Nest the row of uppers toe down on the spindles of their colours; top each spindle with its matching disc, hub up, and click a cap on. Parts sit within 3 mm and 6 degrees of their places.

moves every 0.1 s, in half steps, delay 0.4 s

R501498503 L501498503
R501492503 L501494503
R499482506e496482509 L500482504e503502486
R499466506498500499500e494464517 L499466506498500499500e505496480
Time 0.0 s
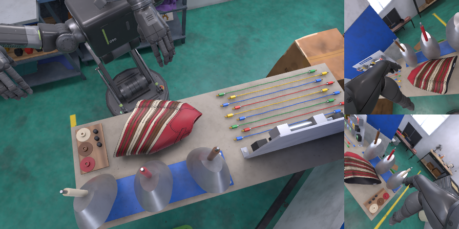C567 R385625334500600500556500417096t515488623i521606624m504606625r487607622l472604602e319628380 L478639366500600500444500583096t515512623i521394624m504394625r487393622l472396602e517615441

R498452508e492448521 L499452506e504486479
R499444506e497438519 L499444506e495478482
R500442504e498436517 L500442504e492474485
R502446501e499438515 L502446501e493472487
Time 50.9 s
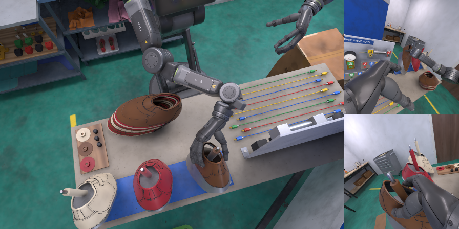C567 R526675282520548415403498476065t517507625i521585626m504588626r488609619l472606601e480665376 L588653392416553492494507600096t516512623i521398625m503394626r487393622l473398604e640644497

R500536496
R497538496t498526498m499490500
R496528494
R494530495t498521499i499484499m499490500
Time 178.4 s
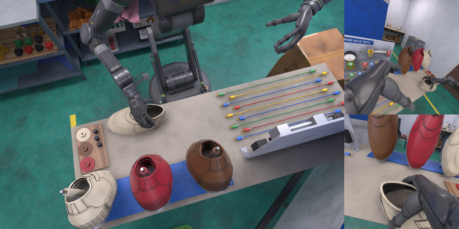C567 R467731349543590505510500401096t515483621i521606624m504608624r487611620l472608600e399693436 L588653393416553492494507600096t516512623i521398625m503394626r487393622l473398604e639644497

Rm501500500
Ri500496499m500501500r500501500
Rt500499500i500495500
Ri500494500
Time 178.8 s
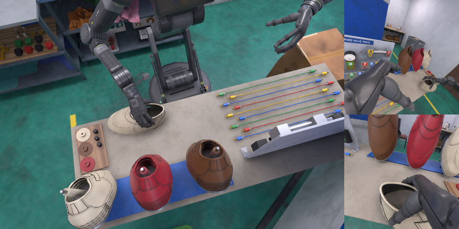C567 R467731349543590505510500401096t515488623i521599626m504604625r487609620l472611598e399693436 L588653393416553492494507600096t516512623i521398625m503394626r487393622l473398604e639644497

Rt500512503i500497501m500499500r500499500
Rt500523505i499494501m500496501r500498501
Rt501529504i499490501m500494500r500497501l500499501
Rt500525503i499485501m500493501
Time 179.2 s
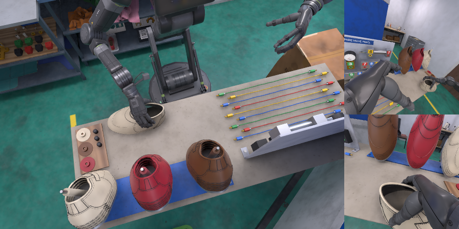C567 R467731349543590505510500401096t515484622i521595625m504604625r487610620l472611598e399693436 L588653393416553492494507600096t516512623i521398625m503394626r487393622l473398604e639644497

R499496497501500498500t500522502i500483501r500497501
R499490497500500496500m500492501l500495504
R496482498501500494500t499520502
R496476498500500491500r500498501
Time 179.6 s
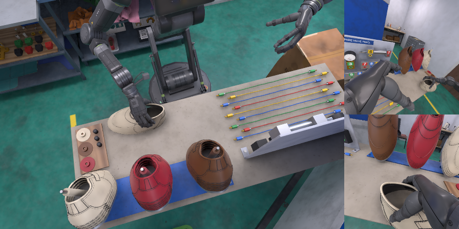C567 R467731350543590505510500401091t516494624i521597625m504604625r487609621l472610598e399693436 L588653393416553492494507600096t516512623i521398625m503394626r487393622l473398604e639644497

R495468497502500487500i499485501r500495501
R494462499502500483500
R489454499503500481500
R487450498502500479500
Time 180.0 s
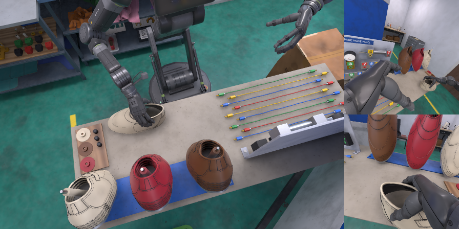C567 R466728349546589505510500400087t515496625i521594625m504601626r487606621l472605601e398692436 L588653392416553492494507600096t516512623i521398625m503394626r487393622l473398604e639644497

R484446496503500477500t502519501i500486500m500495500
R484448496504500475500
R479454496503500477500
R478462496502500479500
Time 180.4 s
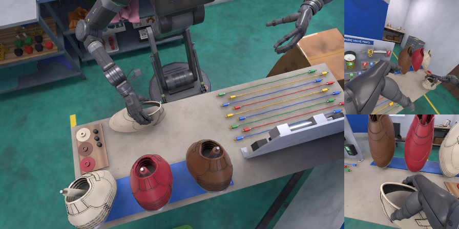C567 R465721349555583506510500400084t514497625i521593625m504600626r487604622l472605602e395689437 L588653392416553492494507600096t516512623i521398625m503394626r487393622l473398604e639644497

R484478496502500487500t501518501i499486501m500495500r500498500
R492490498501500494500
Ri499485500
R501500498
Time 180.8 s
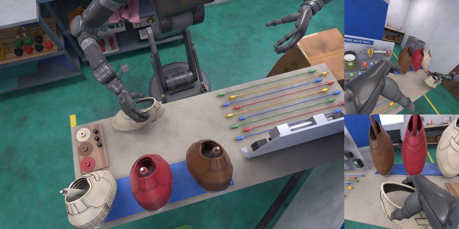C567 R462710349569572507510500401080t515499625i521592625m504598626r487602622l472605602e391685439 L588653392416553492494507600096t516512623i521398625m503394626r487393622l473398604e639644497

Ri500486500r500498500
R491490491501508494500t502519500i500486500m500497500
R471472477500520482500t502520500i500485500m500496500r500498500
R449450459499534470500t502520500r500498500
R430430443496546458500i499484500m500495500
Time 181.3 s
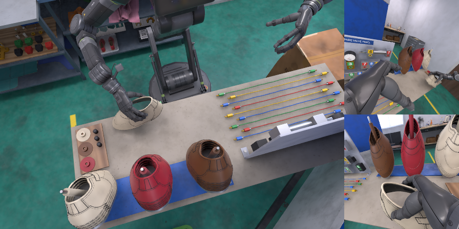C567 R461709349571570507510500401077t514500625i521590626m504596626r488601622l472605602e390685440 L588653393416553492494507600096t516512623i521398625m503394626r487393622l473398604e639644497

R420416431496552453500
R416410422495552455500t501519499i499484499r500498500
R420408418493548465500
R425406413493544474500t502520499i500484499m500497500r500498500
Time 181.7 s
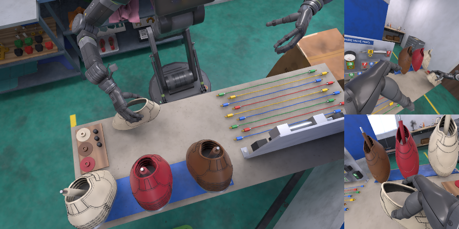C567 R454702343580560495494499400074t515503625i521589626m504595626r488599622l472605602e393688443 L588653392416553492494507600096t516512623i521398625m503394626r487393622l473398604e639644497

R430406412495542482500t502520499i500483499m500496500r500497500
R433404411496542487500
R434404409496544491500t502520499i500482499m500495500r500497500
R434402409496544494500
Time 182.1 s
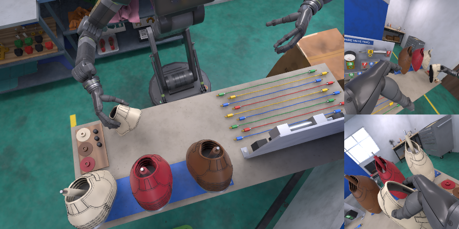C567 R438684327587535464461502408071t514504625i521588626m504593626r488597622l472605602e396691439 L588653393416553492494507600096t516512623i521398625m503394626r487393622l473398604e639644497

R436404408496546496500t502521498i500482498m500495499r500497500
R437404406495548497500
R446412406496548498500
R458424405499546502500t502522498r500497500
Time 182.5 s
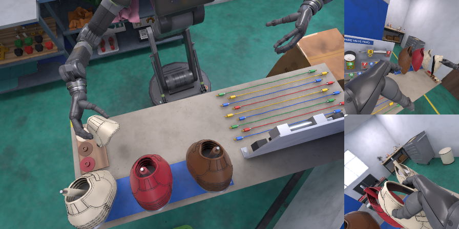C567 R424665308576526440437504422068t515505625i521586626m504591626r488594622l472605602e398689423 L588653392416553492494507600096t516512623i521398625m503394626r487393622l473398604e640644497

R477446408504542504500
R497470411511534505500
R519500413521528508500
R535526408533524514500t502524497i499481498m500494500r500497500
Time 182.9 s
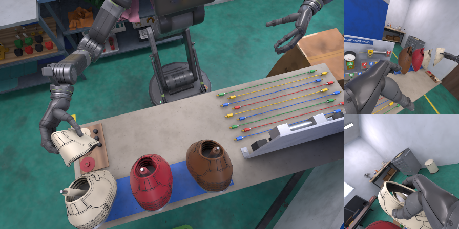C567 R411647289554522419416504445065t515506624i521585625m504589625r488592622l472605602e406683402 L588653392416553492494507600096t516512623i521398625m503394626r487393622l473398604e640644497

R542544411539522520500
R541552427540520522500
R531556451530514520500
R516558477517506511500i500481498r500497500
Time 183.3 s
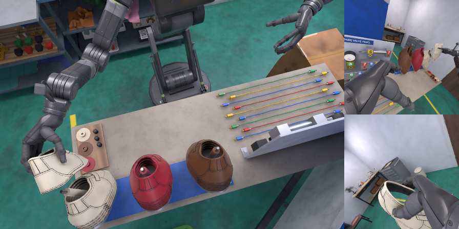C567 R410643271534532412406505466063t515508624i521584625m504589625r488591622l472605602e420673383 L588653392416553492494507600096t516512623i521398625m503394626r487393622l473398604e640644497

R503558495506502505500
R500554500
R499550502496500500500
R499554502492500498500
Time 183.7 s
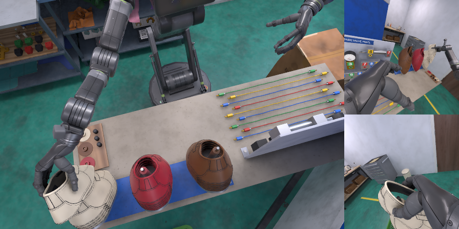C567 R416655257519555418403499477061t515509624i521583625m504587625r488590622l472605602e431664374 L588654392416553492494507600096t516512623i521398625m503394626r487393622l473398604e640644497

R499552502490500497500
R502552501491500496500e490530520
R502550501491500496500t497528497i499482498r499497501e493528519
R500540500491500496500r500497501
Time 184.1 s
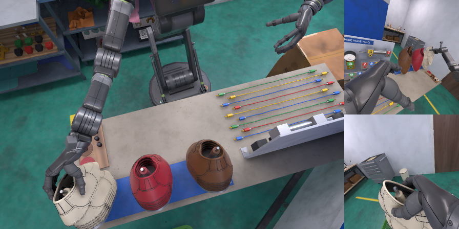C567 R416664257518554418403498477064t517506624i522583626m504588625r488590621l472605602e431669377 L588653392416553492494507600096t516512623i521398625m503394626r487393622l473398604e639644497

R499532502493500496500m500493500r500497501
R500536500496500498500
R499530497t497517500i499488500m500494500r500497500
R500528496501500498500t499501500i500498500m500498500r500498500
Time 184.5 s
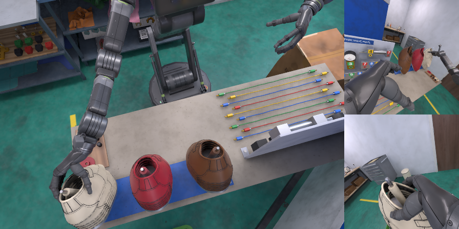C567 R416672257519547414403499478074t518499624i522587626m504591625r488594621l472605602e429674380 L588653392416553492494507600096t516512623i521398625m503394626r487393622l473398604e639644497

R498522495t499500500i500499500m500498500r500498500l500501499
Rt499501500i500499500m500499500r499499501l500502499
Rt499501500i499499500m499499500r499500501l500503498
Rt498502500i499500500m499500500r499501501l500503498
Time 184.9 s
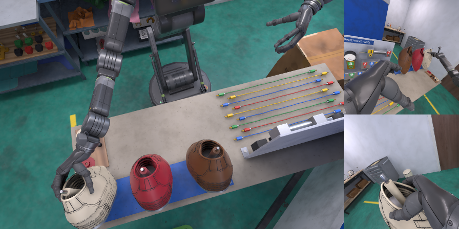C567 R416675258520543412403498477080t520497624i522590626m505595625r488598621l472605602e429676382 L588653393416553491494507600096t516512623i521398625m503394626r487393622l473398604e640644497

Rt497497500i499509500m499506500r499505500l501505496
Rt496493499i499515498m499513499r499511498l499511491
Rt495487495i499520494m499520495r499514496l498514487
R500500500t493483491i499516493m499517493r500516492
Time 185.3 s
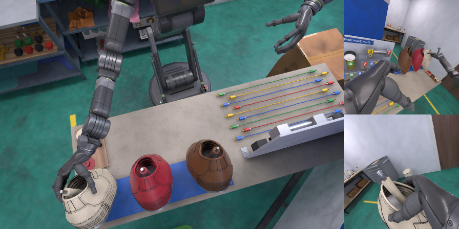C567 R416677258520544412403498477086t520493623i523592625m505596625r488600621l472607600e429676382 L588653392416553492494507600096t516512623i521398625m503394626r487393622l473398604e639644497

Rt497488493i500509495m500508495r500509494
Rt500497497m500501498r500503498l499504496
Rt502503501r500499501
R498494508503496504500i500494504m500495503r500496503l501495505
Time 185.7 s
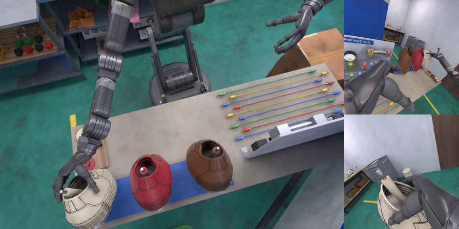C567 R416677257520544412403499477096t515483621i521610622m504613623r487612619l471618592e430676381 L588653392416553492494507600096t516512623i521398625m503394626r487393622l473398604e640644497

R498488526511486514500t501505503r500494504l501489510
R498484548522474527500i500494503m500495503r500494504l501489510
R499478573536462540500m500496502r500495503l500495504
R506476592544452546500l500495503e396478547
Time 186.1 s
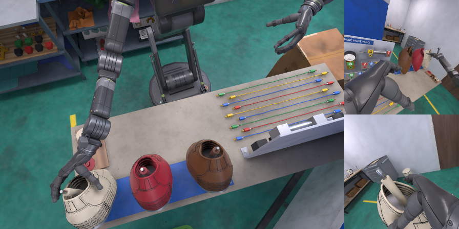C567 R416677257520544412403499478096t514476616i521616619m504617619r487618615l471621588e430676381 L588653392416553492494507600096t516512623i521398625m503394626r487393622l473398604e639644497

R513476605549444549500t500501501m500498501e391460549
R520482608552442548500t500502501e403448543
R523482614552440548500i500499500
R526484618553440546500t500508503i500495502m500498501
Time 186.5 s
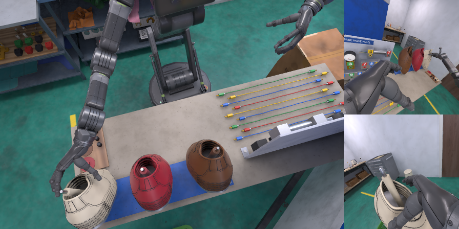C567 R416675268524563426410486458096t515481619i521609622m504611623r488611620l472610598e414676389 L588653392416553492495507600096t516512623i521398625m503394626r487393622l473398604e639644497

R525484620551440546500t500502501i500501500m500501500
R523486619548442542500t500507502i500498501m500498500
R520488604541448534500t500498499i500502499m500501499
R514492579532460525500m500501500
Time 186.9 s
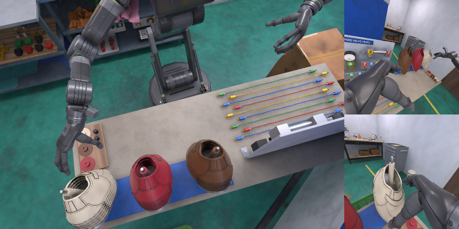C567 R420672291521590461439481423096t515483620i521608622m504609624r488610620l472607600e398666397 L588653392416553492494507600096t516512623i521398625m503394626r487393622l473398604e639644497

R507494544518478513500
R504496515509492504500
hold
hold
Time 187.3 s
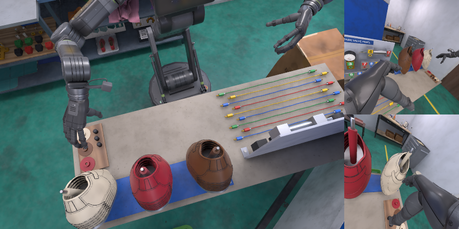C567 R424671313504600494476495403096t515487622i521607623m504608623r488610620l472607600e390657401 L588653392416553492495507600096t516512623i521398625m503394626r487393622l473398604e639644497

R517498484491516491500m500498501r500497501l500499501
R538496468482534482500t500505503i500495503m500493502r500492501l500495504
R563496449471550472500t500510503i500490503m500487501r500487501l500491506
R577494435463560466500t500510503i500489503m500488501r500489501
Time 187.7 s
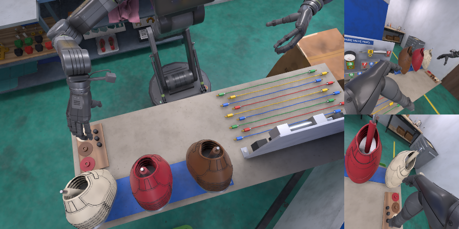C567 R425670317500600500482500402096t515485621i521609622m504610624r488610620l472607600e390656400 L588653392416553492494507600096t516512623i521398625m503394626r487393622l473398604e639644497

R586496431459566462500t500509501i500492501m500488500r500488500l501493503
R588494432455566460500t500504501i500490500m500488500r500489500l501492503
R588494436453564459500t500506500i500489500m500495500r500495500l500492503
R588494439449562459500t500509500i500496500m500495500r500496500l500494502
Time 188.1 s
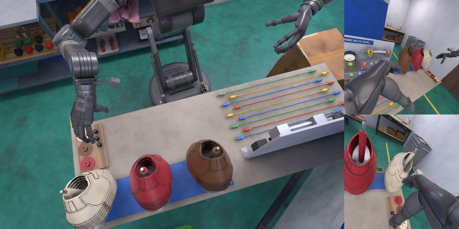C567 R433670309511598486458492410095t515491624i521602625m504600625r488600621l472601604e399664394 L588653392416553492494507600096t516512623i521398625m503394626r487393622l473398604e639644497

R588496443444558459500t500510500i500496500e610544472
R586496449444554461500t500504501i500497500m500496500
R574496459450544466500t500501500i500499500m500499500
R557496470460532473500t500503500i500499500m500499500
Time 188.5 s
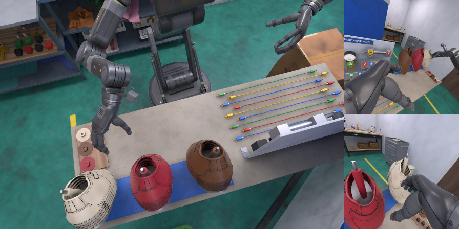C567 R451668294523583450420486441075t515499625i521589626m504589625r488589622l472591608e420675385 L588653392416553492494507600096t516512623i521398625m503394626r487393622l473398604e639644497

R530498484475518483500t500513499i500495500m500497499
R510498494t500501500i500499500m500501500
R497506492498502499500m500501500
R498514486
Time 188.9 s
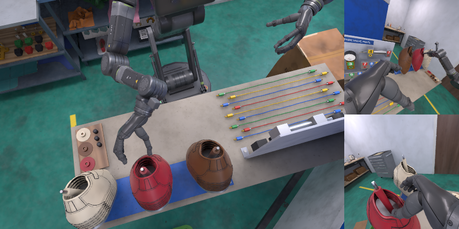C567 R467667284517555418403494475066t515505625i521587626m504586625r488587621l473589609e440681382 L588654392416553492494507600096t516512623i521398625m503394626r487393622l473398604e639644497

R500518482
R503514486
R500512491
R499510493
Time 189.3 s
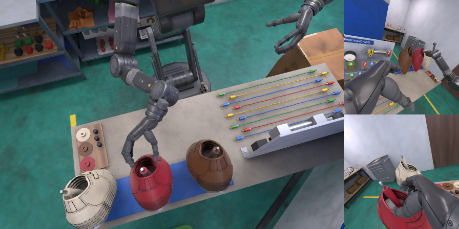C567 R470667281515548414402497481062t515509625i521585626m504586625r488587621l473589609e443681381 L588653392416553492494507600096t516512623i521398625m503394626r487393622l473398604e640644497

R498512495t499504500i500499500m500498500r500495500l500495501
R498512495t499507500i500497500r500494500l500494501
Rr500499500l500495500
Rm499497500
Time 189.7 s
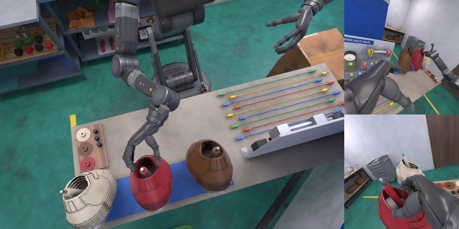C567 R470670278515548413402496481065t516506625i521586626m504587625r488587621l473589609e444681381 L588654392416553492494507600096t516512623i521398625m503394626r487393622l473398604e640644497

Rt498507500
hold
R499510497
R498510499499494506500t499503500m500498500r500499500
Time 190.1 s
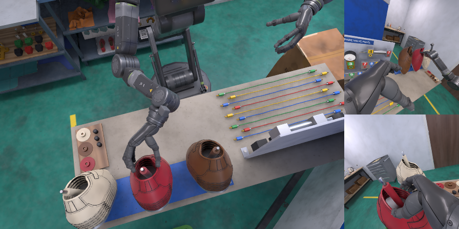C567 R470670278515547413402496481063t517507625i521584626m504587625r488587621l473583609e444681381 L588653393416553492494507600096t516512623i521398625m503394626r487393622l473398604e639644497

R495512502496480518500t500499500i500501500m500499500r500499500
R492510507496462531500m500501500r500501500l500501500e421508523
R488508516496448545500t499498500i500502500m500502500r500502500l500502500e390498532
R485502526499438551500t499498500i500502500m500503500r500504500l500503500e370482536
R485498535505432554500t499497500i500503500m500503500r500504500l500503500e368460537
R483494547514434552500t499492500i500511500m500508500r500509500l500508499e369436533
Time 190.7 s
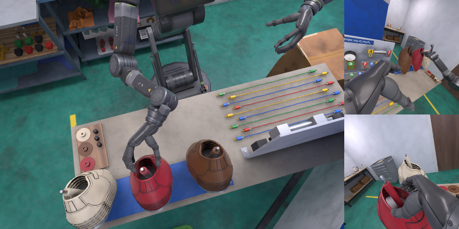C567 R470671279520547414406485470065t518506625i521585626m504588625r488587621l473583609e437683383 L588654392416553492494507600096t516512623i521398625m503394626r487393622l473398604e639644497

R477490560525438553500t498487499i500516499m500513500r500513500l500513496e379410527
R472488575541446552500t499483497i500518498m500516499r500512499l500514494
R466486590553458551500i500512497m500512499r500511499l500512493
R461486606564470552500m500507499r500508499l499510494
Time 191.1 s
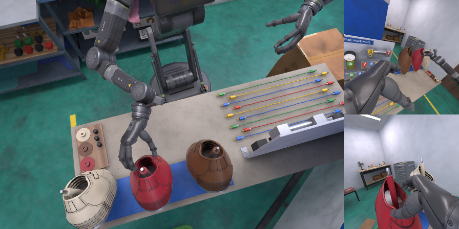C567 R468672285536560428437458434074t517502625i521590626m504592625r488593621l473589609e413676390 L588653392416553492494507600096t516512623i521398625m503394626r487393622l473398604e639644497

R456488616568482552500t499497499
R457488613564492547500
R463490598554498540500l499506496
R473492567538500528500l499504498
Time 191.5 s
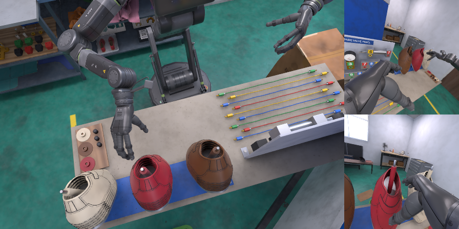C567 R462671303527589463474469409096t516486622i521608623m504608624r488608621l473602603e396657393 L588653392416553492494507600096t516512623i521398625m503394626r487393622l473398604e639644497

R486496533520500514500l499504498
R495498511
hold
hold
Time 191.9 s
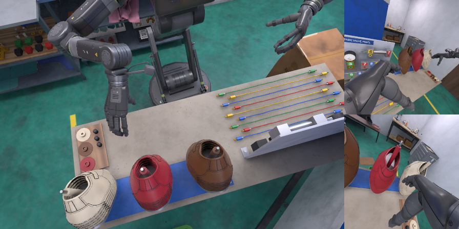C567 R454670323502600497481497402096t515484622i521608623m504609624r488610620l472606601e396650391 L588653392416553492494507600096t516512623i521398625m503394626r487393622l473398604e639644497

hold
hold
Rl499502499
Rt500501500r500493501
Rt500502501i501499501m501499501r500461497l501480507
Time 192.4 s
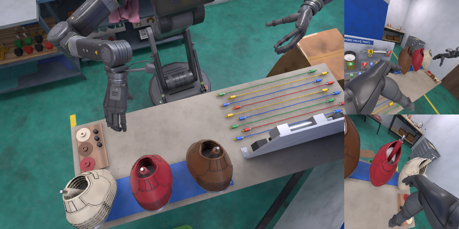C567 R453670324500600500482500402096t515484622i521608623m504609624r488610620l472607601e396650391 L588653392416553492494507600096t516512623i521398625m503394626r487393622l473398604e639644497

Rt500503501i502498501m502498501r501435472l506446500
Rm502497501r502443452l508433473
Ri501498501r502471451l505455455
Rr501493475l502484461
Rr501499494
Rr500500498
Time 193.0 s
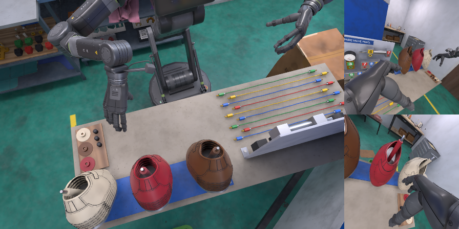C567 R453670324500600500482500402096t515487622i523607624m506608625r489555607l475569606e396650391 L588653392416553492494507600096t516512623i521398625m503394626r487393622l473398604e639644497

Rr500501496l500500498
hold
Rr500500498
hold
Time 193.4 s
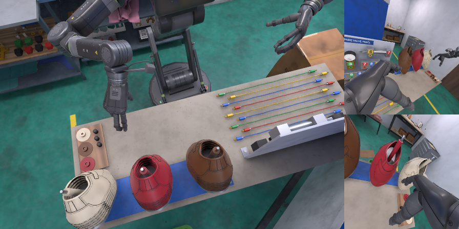C567 R453670324500600500482500402096t515488623i523606624m506606625r490540570l479539561e396650391 L588653392416553492494507600096t516512623i521398625m503394626r487393622l473398604e639644497

hold
B501498499
B507491496
B517479491
B526467487
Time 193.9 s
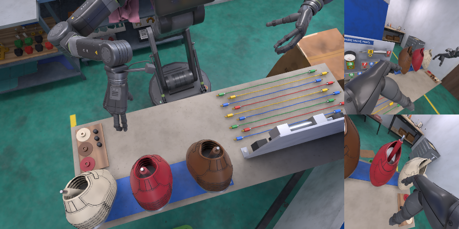C567 R453670324500600500482500402096t515488623i523606624m506606625r490540567l478539560e396650391 L588653392416553492494507600096t516512623i521398625m503394626r487393622l473398604e639644497

B531460484
B533457483
B530461484
B522471488
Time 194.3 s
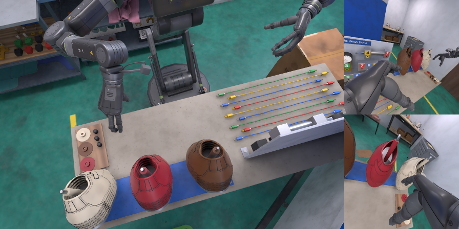C567 R445669319500600499479499402096t515488623i523606624m506606625r490540566l478539560e389650385 L582653384415553493497507600096t516512623i521398625m503394626r487393622l473398604e635644485

B512485493
hold
hold
hold
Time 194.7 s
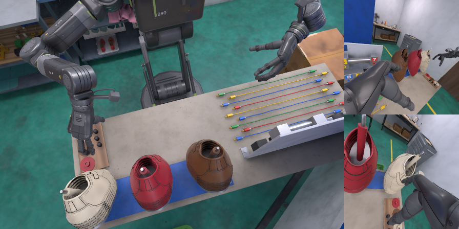C567 R424671301501600501475501403096t515488623i523606624m506606625r490540566l478539560e373650373 L563654360416553498502506600096t516512623i521398625m503394626r487393622l473398604e624644462

hold
hold
hold
hold
